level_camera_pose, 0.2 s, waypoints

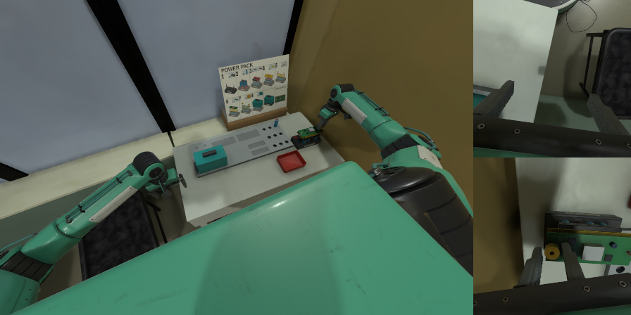R 473 636 634, 0 100 0, -84 0 -54, 29. L -284 648 260, 0 100 0, -91 0 -41, 110. Base. Camera 1493, 0 83 55, 100 0 0
R618659409500600500416500446029 L429662315500600500409500459110 B500500500

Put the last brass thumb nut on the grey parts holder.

R618659409500600500401500489029
